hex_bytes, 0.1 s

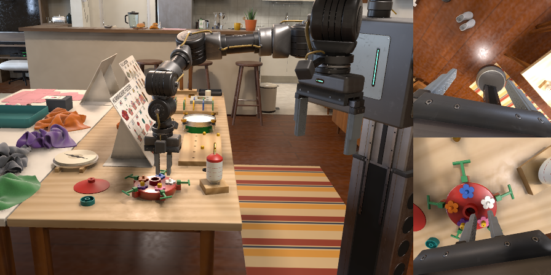R -132 517 1242, 0 100 0, 99 0 -11, 25. L 216 228 716, 0 100 0, -52 0 85, 110. Base. Camera 597, 0 31 95, 100 -2 0

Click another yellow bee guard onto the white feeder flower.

9638287FC8048037F8C5B800800800800800800000800800800
